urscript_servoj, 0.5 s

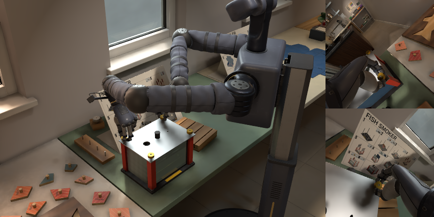R joints 94 -2 -104 109 69 -106 147, 410 43 186, 1 1 -100, 80 -60 0, 17, tips 15 30 124, 24 62 125, 6 63 126, -10 42 56, -22 41 51. L joints 96 30 -111 80 106 -110 -168, 503 242 185, 0 0 -100, 82 -58 0, 18, tips 16 -29 124, 24 -62 125, 6 -62 125, -10 -43 56, -22 -42 51. Torso joints 763. Base. Camera -74 1307 1062, 30 -79 -53, -94 -35 -1
servoj([1.6375, -0.0295, -1.8184, 1.8949, 1.2001, -1.8574, 2.5653]) # right
rq_move(210) # right
set_thumb([0.015, 0.030, 0.124]) # right
set_index([0.024, 0.062, 0.125]) # right
set_middle([0.006, 0.063, 0.126]) # right
set_ring([-0.010, 0.042, 0.056]) # right
set_little([-0.022, 0.041, 0.051]) # right
servoj([1.6693, 0.5265, -1.9297, 1.3908, 1.8519, -1.9193, -2.9254]) # left
rq_move(207) # left
set_thumb([0.016, -0.029, 0.124]) # left
set_index([0.024, -0.062, 0.125]) # left
set_middle([0.006, -0.062, 0.125]) # left
set_ring([-0.010, -0.043, 0.056]) # left
set_little([-0.022, -0.042, 0.051]) # left
set_torso([0.763])
set_base([0.000, 0.000, 0.0000])

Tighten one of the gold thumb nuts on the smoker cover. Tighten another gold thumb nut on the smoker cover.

servoj([1.6982, 0.0764, -1.8734, 2.0590, 1.0259, -1.6474, 2.2524]) # right
rq_move(188) # right
set_thumb([0.015, 0.025, 0.125]) # right
set_index([0.024, 0.066, 0.125]) # right
set_middle([0.006, 0.068, 0.126]) # right
set_ring([-0.010, 0.043, 0.056]) # right
set_little([-0.021, 0.041, 0.052]) # right
servoj([1.6488, 0.5587, -1.9065, 1.2899, 2.0306, -1.8757, -2.6205]) # left
rq_move(186) # left
set_thumb([0.016, -0.025, 0.124]) # left
set_index([0.024, -0.067, 0.125]) # left
set_middle([0.006, -0.067, 0.125]) # left
set_ring([-0.011, -0.043, 0.056]) # left
set_torso([0.761])
set_base([0.000, 0.000, 0.0001])
